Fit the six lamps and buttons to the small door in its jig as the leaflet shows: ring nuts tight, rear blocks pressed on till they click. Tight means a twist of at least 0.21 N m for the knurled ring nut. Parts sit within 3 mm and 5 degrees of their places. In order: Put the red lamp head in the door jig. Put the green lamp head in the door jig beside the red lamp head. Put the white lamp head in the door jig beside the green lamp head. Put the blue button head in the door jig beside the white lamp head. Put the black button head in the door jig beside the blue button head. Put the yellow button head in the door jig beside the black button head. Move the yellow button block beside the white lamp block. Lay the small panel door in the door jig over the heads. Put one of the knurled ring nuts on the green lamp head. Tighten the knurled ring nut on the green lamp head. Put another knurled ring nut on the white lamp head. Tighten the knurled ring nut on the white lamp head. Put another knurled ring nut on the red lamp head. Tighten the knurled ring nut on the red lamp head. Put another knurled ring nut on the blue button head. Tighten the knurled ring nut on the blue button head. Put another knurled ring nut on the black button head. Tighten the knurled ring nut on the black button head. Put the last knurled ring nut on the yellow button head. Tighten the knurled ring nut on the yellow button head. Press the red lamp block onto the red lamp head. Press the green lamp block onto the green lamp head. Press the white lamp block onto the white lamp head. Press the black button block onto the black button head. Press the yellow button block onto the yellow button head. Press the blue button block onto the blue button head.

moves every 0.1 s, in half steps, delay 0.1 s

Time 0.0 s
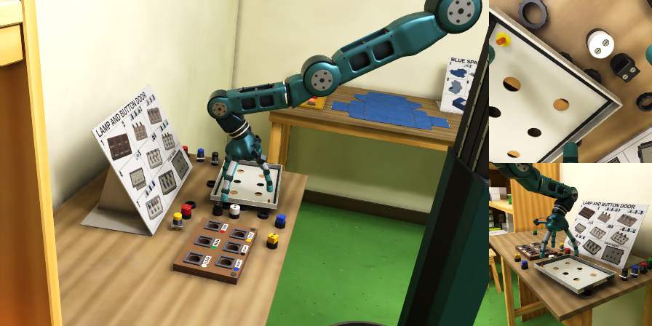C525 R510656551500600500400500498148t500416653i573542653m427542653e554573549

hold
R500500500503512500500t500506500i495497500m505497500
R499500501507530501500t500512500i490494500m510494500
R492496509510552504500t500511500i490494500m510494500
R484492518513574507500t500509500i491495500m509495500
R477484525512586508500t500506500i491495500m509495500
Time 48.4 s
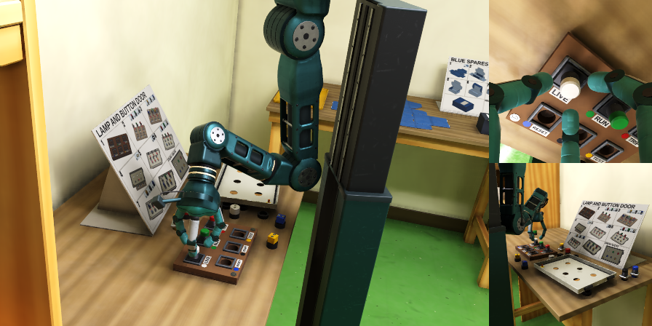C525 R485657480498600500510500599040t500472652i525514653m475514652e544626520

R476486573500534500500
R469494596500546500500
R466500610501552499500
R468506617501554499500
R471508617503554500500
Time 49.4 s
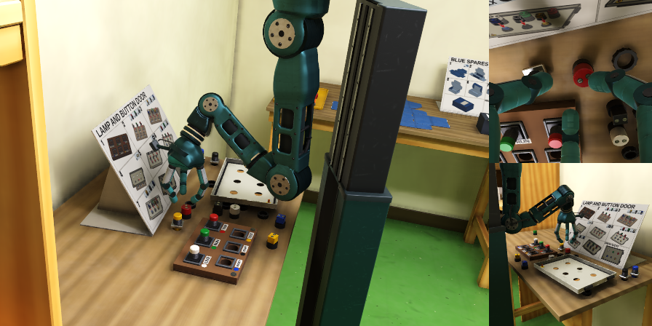C525 R473655533499600500580501560040t500472652i525514653m475514652e536627509

R505500622503536500500
R509498623503532500500
R512498620501528499500
R513498621501526499500
R515498623501522499500
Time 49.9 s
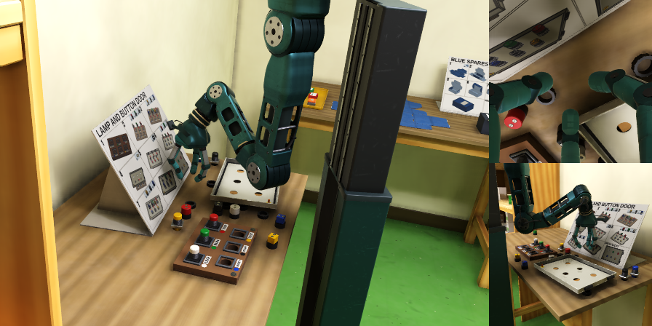C525 R475655565499600500595501531040t500472652i525514653m475514652e524627521

R516496621503520500500
R515494620503516500500
R512492620501510499500
R505488619
R499486613
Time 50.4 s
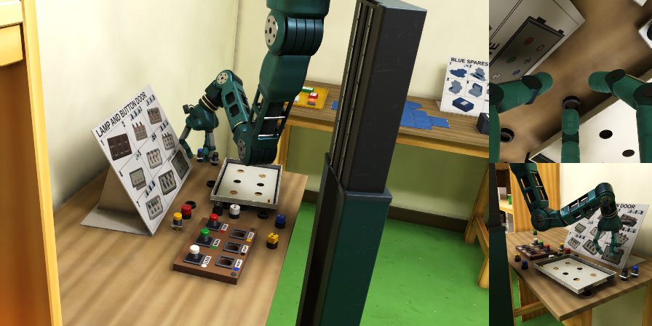C525 R479654598499600500599501515040t500472652i525514653m475514652e518621544

R491486601503496500500
R488492581501494499500
R488504557501494499500
R490514534
R495514514501498501500
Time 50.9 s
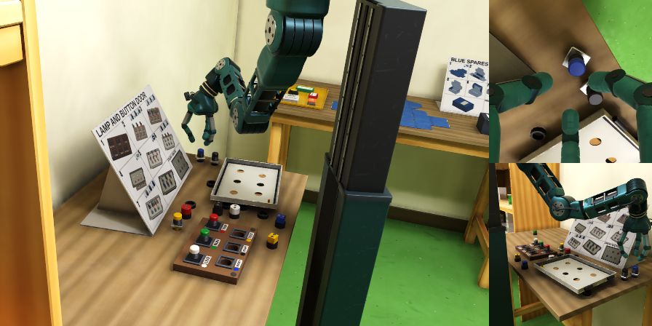C525 R477652623501600499598500518040t500472652i525514653m475514652e513609565

hold
hold
hold
R504512498t500503500i497498500m502499500
R507526498t500505500i495497500m504498500
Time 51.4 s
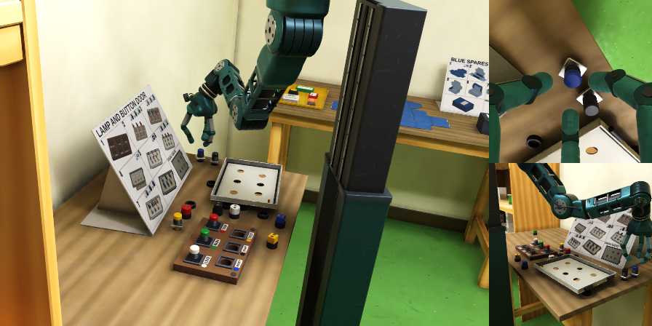C525 R477654625500600500598500519040t500472652i525514653m475514652e513608566

R504534498
R501534499t500505500i495497500m504498500
R501530499t500505500i495497500m504498500
R500524500t500505500i495497500m504498500
R500514500t500505500i495497499m504498500
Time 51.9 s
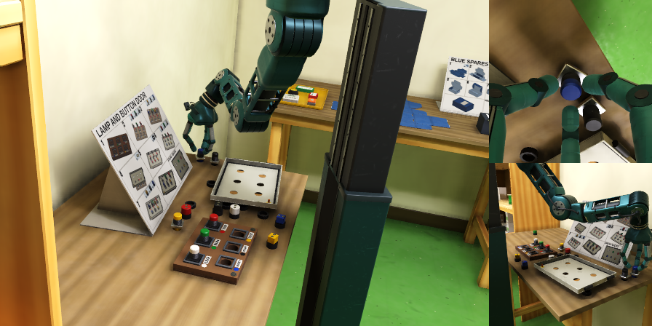C525 R478662625500600500598500519027t500479652i519511653m480512652e514609565

Rt500505500i495497499m504498500
Rt500499500i499499500m504498500
R500498500t500499500m504497500
R500492500m502499500
R500484500t500508497i492495496m507496496
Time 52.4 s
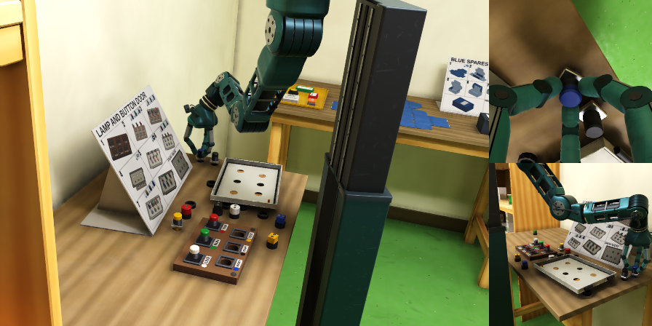C525 R478664625500600500598500519020t500481653i515509653m485509653e514609565

R499474499t500513495i486492492m512493493
R499468499t500511496i487492493
R500464500t500511495i486492492m512493493
R500466500
R500478500
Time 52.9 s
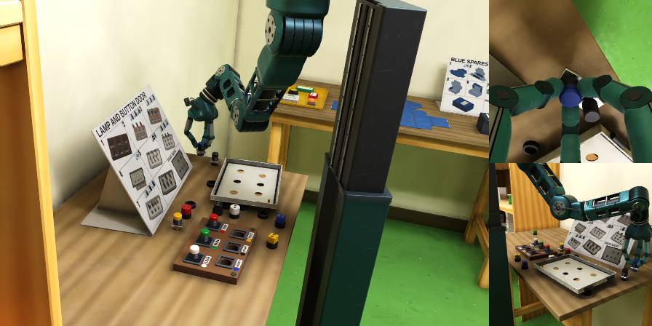C525 R478657625500600500598500519016t500483652i514508652m486508652e514609565

R500492500
hold
hold
R499480486500502500500
R497464465
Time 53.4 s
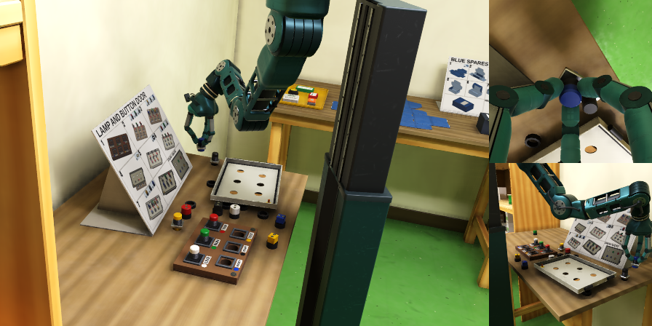C525 R478654624500600500598500519016t500483652i514508652m486508652e514608566

R493468431500504500500
R489478400500506500500t500513494i484491491m514493492
R487488384t500514493i482490490m516492491
R488494380499502499500t500516492i480489488m517491490
R488496380499500499500i480489488m517491490
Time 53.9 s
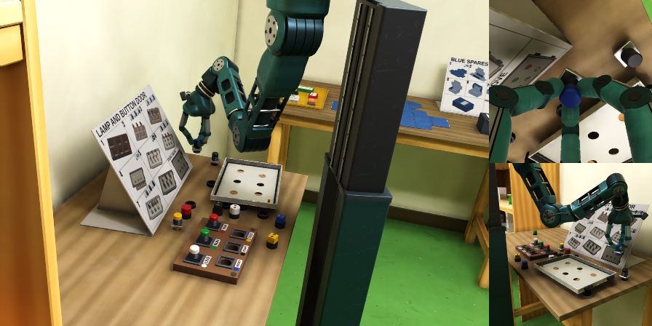C525 R475647601500600501599500515016t500483652i514508652m486508652e515618551

R488496380499496499500i480489488m517491490
R487498379497494500500i480490488m517491490
R487498379497490500500
R487496379497486500500
R488496380497482500500
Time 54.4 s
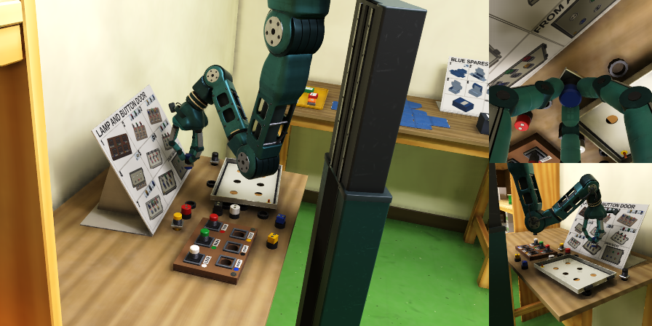C525 R472646568500600501598500521015t500484652i514508652m487508652e519625529

R488496383499478499500
R487496387500476500500
R489498400499476501500
R491498413497478500500
R492498435497486500500
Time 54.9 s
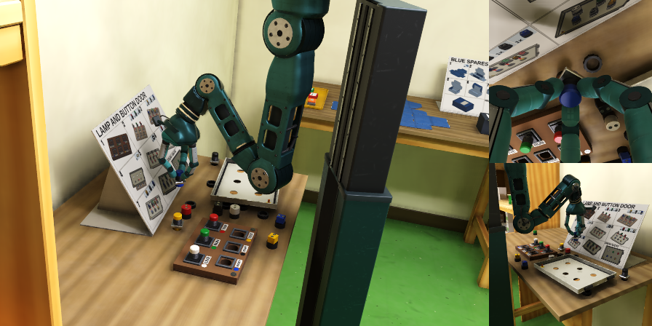C525 R469644539500600501591499541015t500483652i514508652m487508652e527627516

R494500456
R496500478t500514493i483492490m514493492
Rt500511495i486493493m511495495
Ri485493493m511495495
Ri485493492m511495494
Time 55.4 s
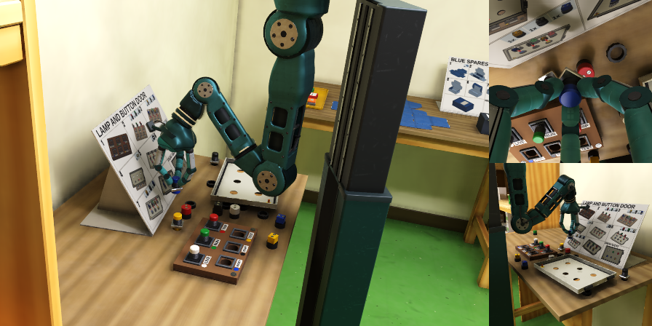C525 R468644531500600501590500544016t500483652i514508652m486508652e529627514

Ri485493492m512495494
Ri485493492m512495494
Ri485493492m512495494 B496500500
Ri485493492m512495494 B484500500
Rt500512494i485493492m512495494 B468500500
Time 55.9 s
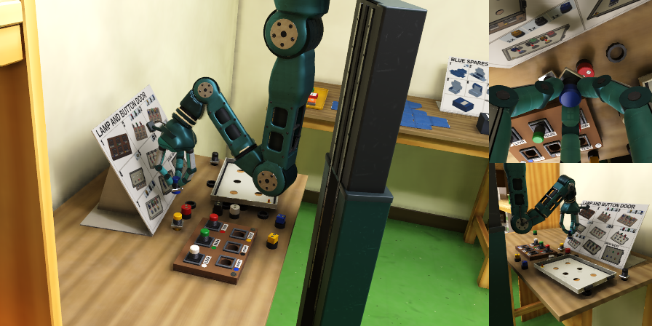C525 R468644531500600500590500544016t500483652i514508652m486508652e530627514

Ri485493492m512495494 B456500500
Ri485493492m512495494 B451500500
Ri485493492m512495494 B454500500
Ri485493492m512495494 B464500501
R490504499i485494492m512495494 B480500501
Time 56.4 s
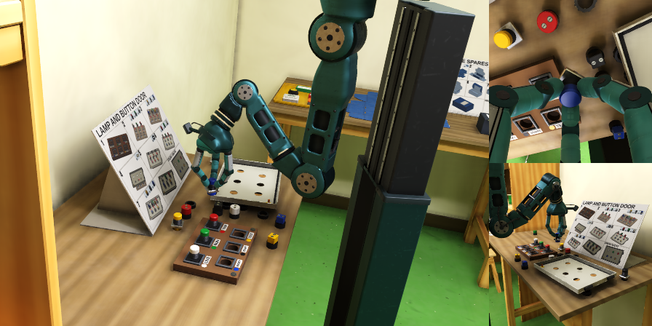C525 R494644532499600500590500544016t500483652i514508652m486508652e552627515

Ri485494492m512495494
Ri485494492m512496494
Ri485494492m512496494
Ri485494492m512496494
Ri485494492m512496494
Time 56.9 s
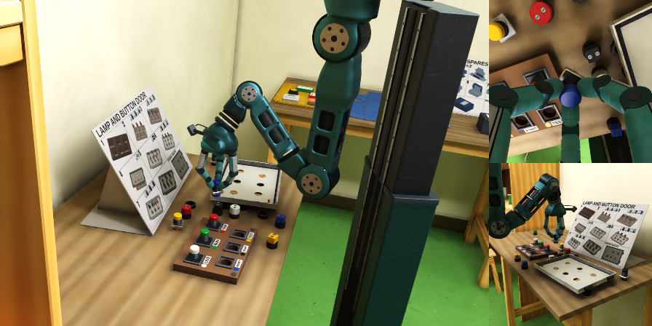C525 R494645532500600500590500545016t500483652i514508652m486508652e557627515

Ri485494492m512496494
Ri485494492m512496494
Ri485494492m512496494
Ri485494492m512496494
Ri485494492m512496494
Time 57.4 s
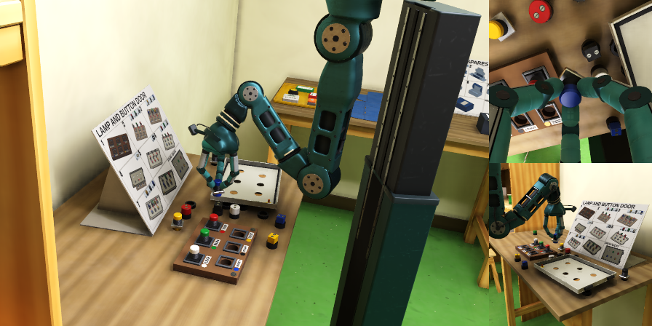C525 R495644532500600500590500545016t500483652i514508652m486508652e557627515

R497494489500496500500i485494492m512496494
R486486471500486500500i485494492m512496494
R474480449500474500500i485494492m512496494
R467476423500464500500i485494492m512496495
R472480403500458500500t500513494i484494492m512496494
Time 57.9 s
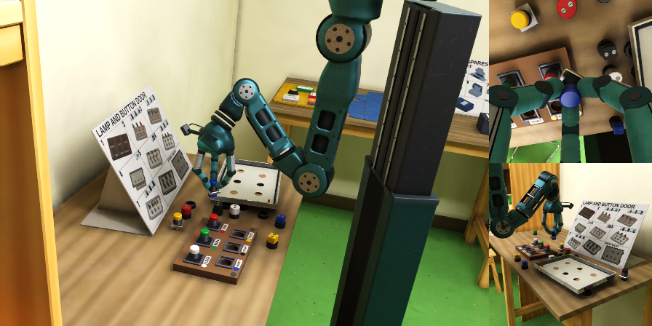C525 R491641523500600501583500556016t500483652i514508652m486508652e553627517

R483492392497454500500t500514493i482493490m514495493
R502504388497454500500t500516492i480492489m516494492
R522512390497454500500i479491488m517493491
R540520398497454500500i479491488m517493491
R553530410497456500500t500517491i479491488m517493491
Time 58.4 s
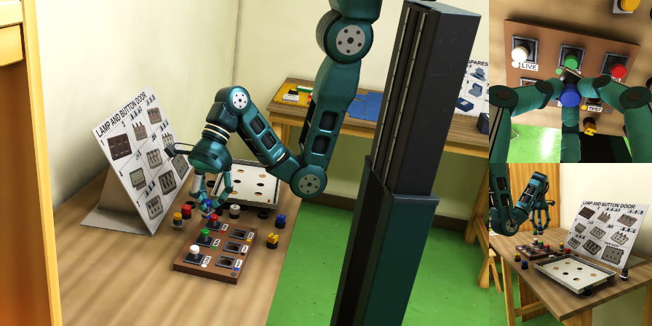C525 R491641494500600501551499586015t500483652i514508652m487508652e549627515

R555540428497462500500i479491488m517494491
R549546447497470500500i479491488m517494491
R537546466499478499500i479491488m517494491
R522540482499488499500i479491488m517494491
R511530491497494500500t500514493i482493490m514495493
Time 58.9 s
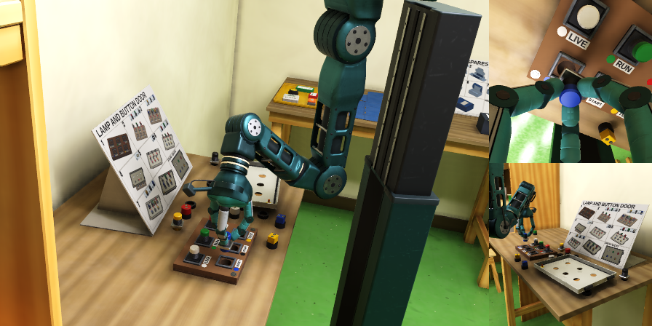C525 R503652479500600501525499597015t500484652i514508652m487508652e560627516

Rt500513494i483494492m512497495
Rt500512494i484495492m511497495
R500500500500500500500i484494492m511497495
Ri484494492m511497495
R500504500i484494492m511497495
R500508500501498501500i484495492m511497495
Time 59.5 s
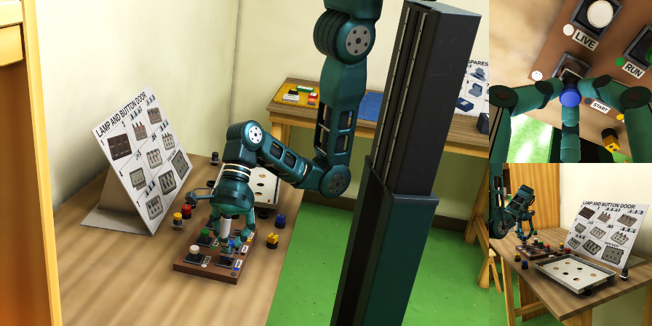C525 R504655478500600500523500597016t500483652i514508652m486508652e563627518

R500514500500496503500i484495492m511497495
R500518500i484495492m511497495
R499518501i484495492m512497495
R499516501i484495492m512497495
R500514500i484495492m512497495
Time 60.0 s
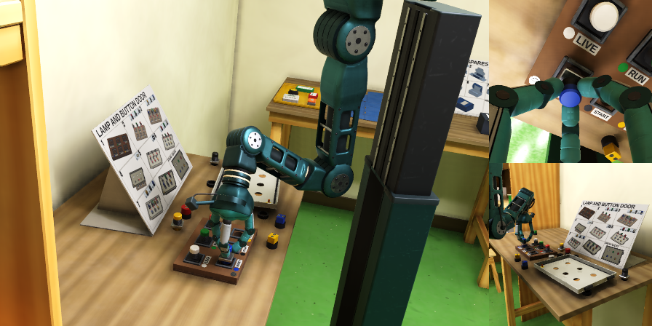C525 R504659478499600500521500598016t500483652i514508652m486508652e564627518

R500512500i484495492m512497495
R500510500i484495492m512497495
R500508500i484495492m512497495
Ri484495492m512497495
Rt500513494i483494491m513497494
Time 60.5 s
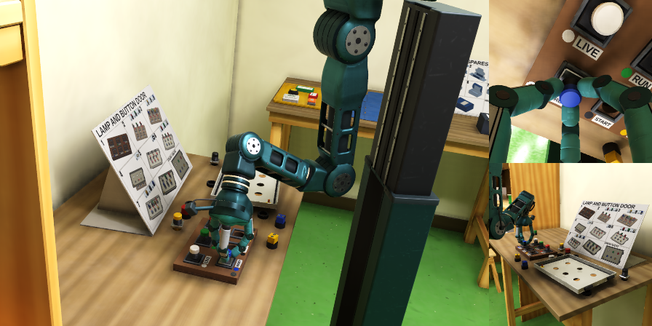C525 R504662478499600500521500598016t500483652i514508652m486508652e566627519

Rt500515493i481493490m514496493
Rt500516492i479493489m516495492
Rt500517491i478492488m517495491
Rt500509496i489496495m509497496
Rt500499500i500500501m500500501
Ri501500500m499501500
Rt500498500i501501500m498501500
Ri501501499m498501499
Rt500498500i502501500m498501500
R500496500t500492500i508505499m493504500
R500490500t500491500i509505500m491505501
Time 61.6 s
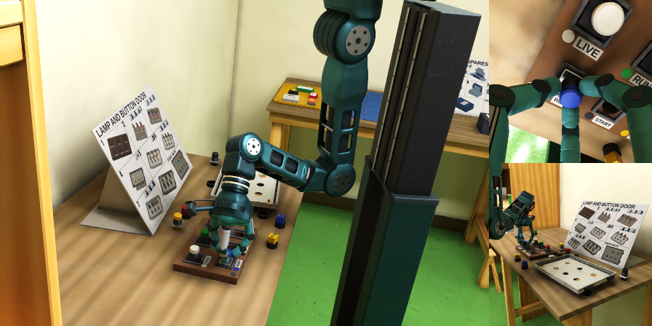C525 R504662478499600500521500598021t500481652i517510653m484509652e566627519

R500482500i507504500
R500474500
R499468510500504500500m498501500
R498468526501510499500
R495472553501520499500
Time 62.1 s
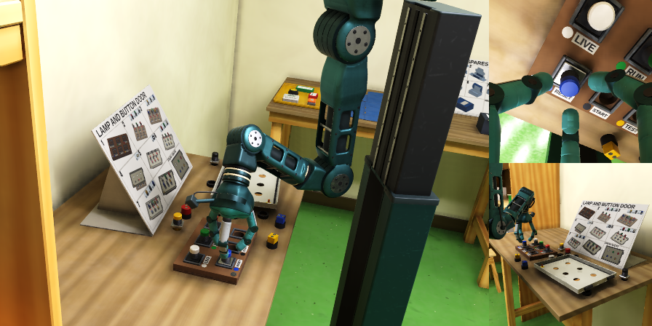C525 R504656479499600500523500597040t500472652i525514653m475514653e564627518

R491478584500532500500
R490488605500542500500
R489494615500548500500
R488496617503550500500
R488498617503552500500
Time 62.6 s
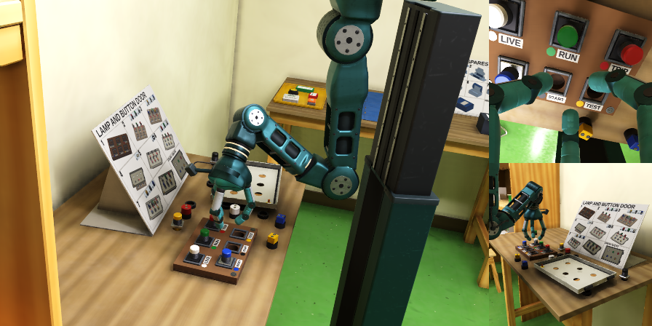C525 R502651502499600499552501585041t500472652i525514653m475514653e568627515

R486500618503552500500
R488500619503550500500
R489498618503548500500
R488498619501544499500
R488498619501540499500
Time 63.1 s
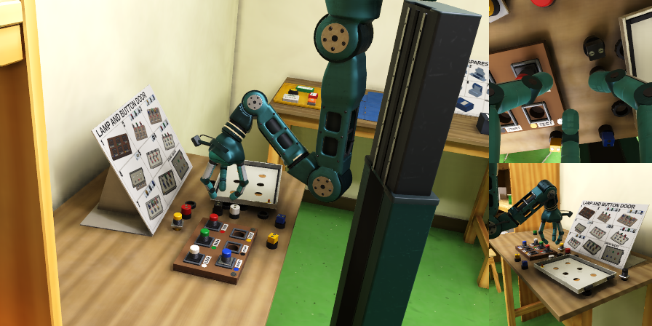C525 R499651534499600500585501552041t500472652i525514653m475514653e562627512

R486498618503536500500
R486498618503532500500
R488498619501528499500
R488498619501524499500
R486498618503520500500
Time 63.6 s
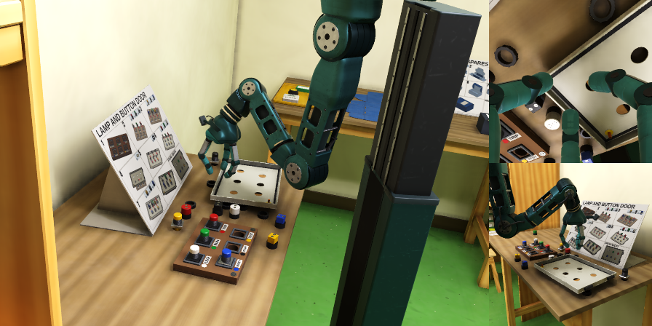C525 R495650566500600499598501522041t500472652i525514653m475514653e548626526

R486498618503516500500
R488498617503514500500
R488498617503512500500
R489498612503510500500
R489502604503508500500
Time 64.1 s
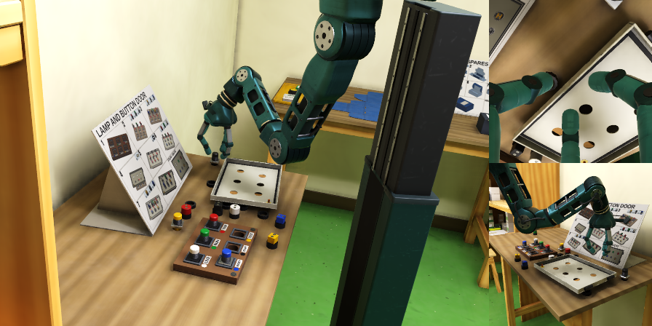C525 R492650598500600500600500507041t500472652i525514653m475514653e539620547

R490506591501506501500
R491512568501504501500
R495520544
R497518524503502500500
R498508509
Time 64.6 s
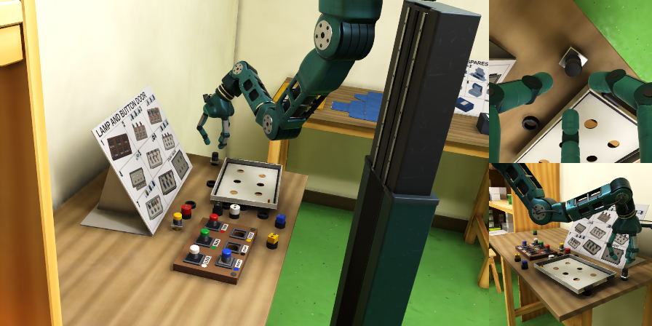C525 R490652619500600500600500502041t500472652i525514653m475514653e535611562

R499502501
hold
hold
R500514500t500505500i495497500m505497500
R500528500499498501500
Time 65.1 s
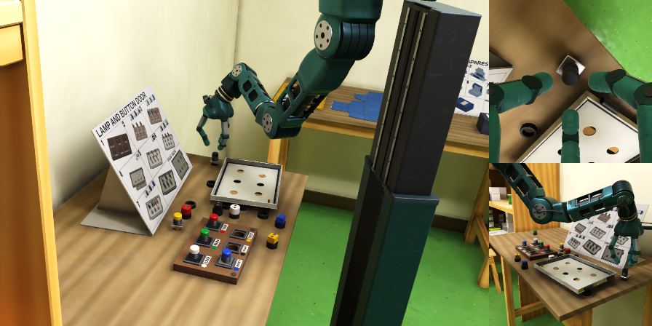C525 R490654621500600501600500501041t500472652i525514653m475514653e535610562

R500534500t500505500m505497500
R500534500500500500500t500505500i495497500m505497500
R501532499t500505500i495497500m505497500
R501526499t500505500i495497500m505497500
R500514500t500505500i495497500m505497500
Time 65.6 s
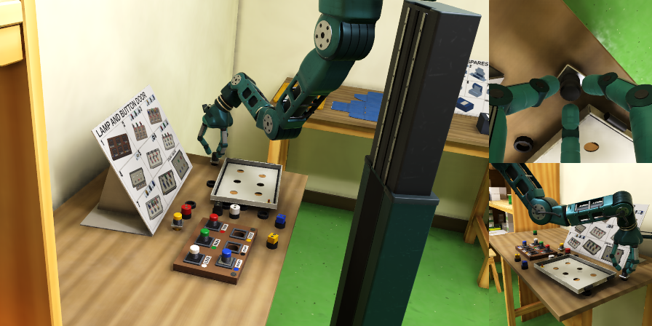C525 R490662621500600500600500502025t500480652i518510653m482510653e535611561

R500504500t500505500i495497500m505497500
Rt500502499i496498498m504498498
R500500500t500507496i489494494m511494494
R500494500t500513493i483490489m517490489
R500484500t500515492i481489488m519489488
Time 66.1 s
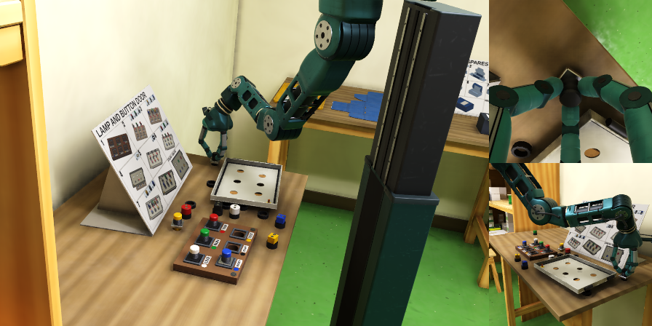C525 R490664621500600500600500502017t500483652i515509653m486508653e536611561

R500474500
R500466500
R500462500
R499466499
R500480500
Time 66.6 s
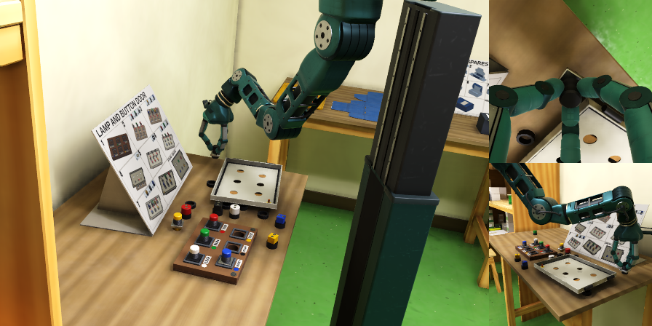C525 R490657621500600500600500502015t500484652i514508652m486508652e535611562

R500492500
hold
hold
R497480486499498501500
R493462466499496501500
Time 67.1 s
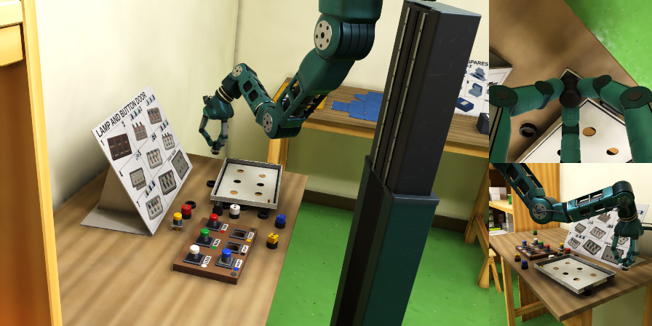C525 R490654621500600500600500502015t500484652i514508652m486508652e535610562

R489460433497492503500
R486470403494486503500
R485480386495482506500
R485490380495480506500
R488496380496480504500
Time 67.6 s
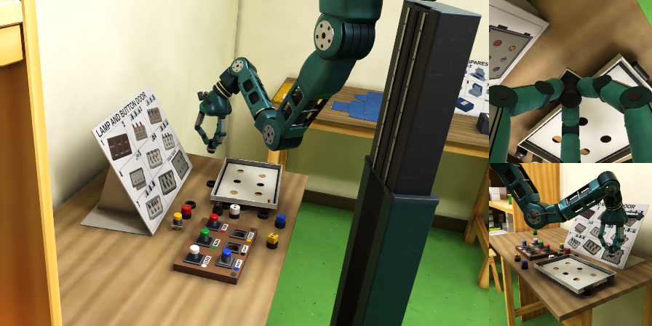C525 R487645601496600498599504512015t500484652i514508652m486508652e536616552

R492498379496478504500
R498498378496474504500
R502500380497472503500
R505502377497470503500
R509502378499468501500
